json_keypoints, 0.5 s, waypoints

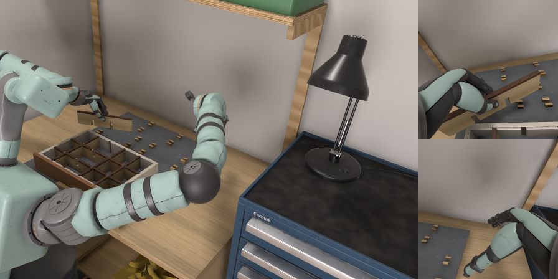R 670 -230 224, 15 53 -83, 96 -26 0, 81, tips 13 -11 103, 18 88 105, 3 90 106. L 571 152 149, 23 -42 -88, -89 -45 -1, 3, tips 12 -32 105, 18 -47 105, 3 -48 105. Base. Camera -238 -817 839, 72 46 -52, 58 -81 8
{"right": {"points": [652.1, -293.9, 323.9, 621.1, -216.9, 223.7, 718.2, -243.3, 223.9], "thumb": [12.7, -10.7, 103.2], "index": [18.0, 87.8, 104.7], "middle": [3.2, 89.9, 105.5]}, "left": {"points": [543.4, 202.9, 254.3, 560.4, 146.8, 148.9, 581.0, 157.2, 149.3], "thumb": [12.5, -31.8, 104.5], "index": [17.9, -47.3, 105.2], "middle": [2.9, -47.7, 105.5]}, "base": [0.0, 0.0, 0.000]}

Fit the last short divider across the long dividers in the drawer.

{"right": {"points": [652.1, -294.2, 323.8, 621.2, -217.2, 223.6, 718.2, -243.6, 223.8], "thumb": [12.4, -11.0, 103.8], "index": [17.3, 89.5, 103.8], "middle": [3.2, 90.1, 105.5]}, "left": {"points": [462.1, 150.5, 255.9, 506.4, 117.1, 149.0, 516.4, 134.4, 149.6], "thumb": [13.6, -45.8, 99.5], "index": [17.2, -38.3, 101.6], "middle": [3.3, -42.8, 103.4]}, "base": [-0.1, 0.0, 0.000]}
